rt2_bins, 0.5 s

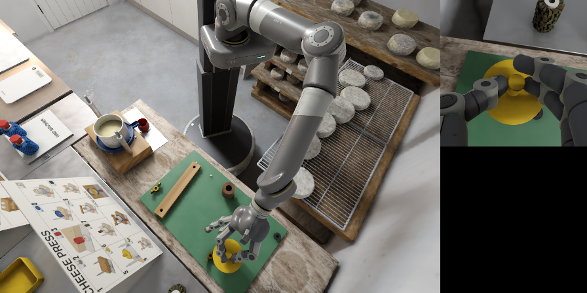R 817 -254 107, 43 -55 -72, -79 -61 0, 16, tips 0 -18 175, 30 8 174, 0 21 179, -30 100 174. Base. Camera 827 -331 856, -44 19 -88, 31 95 5

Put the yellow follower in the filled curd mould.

0 51 92 171 128 129 114 253 128 129 128 128 127 128 128 128 128 128 126 129 128 128 128
